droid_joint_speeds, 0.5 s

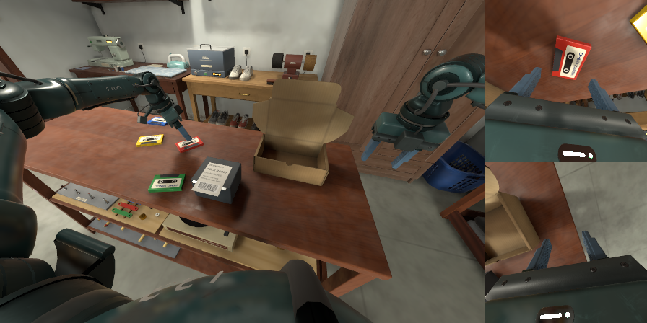R joints 119 42 -115 92 -77 78 -126, 530 -230 136, 18 -3 -98, -14 -99 0, 60. L joints 108 56 -119 66 -63 65 -37, 586 421 72, 28 -21 -94, 63 77 1, 92. Torso joints 259. Base. Head 17 41. Camera 110 25 415, 72 22 -66, 29 -96 0

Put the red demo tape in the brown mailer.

[0.00, 0.01, 0.00, 0.01, 0.00, 0.00, 0.00, 0.46, -0.22, -0.07, 0.02, -0.08, 0.02, -0.18, -0.05, 0.20, 0.000, 0.000, 0.000, 0.000, 0.00, 0.00]
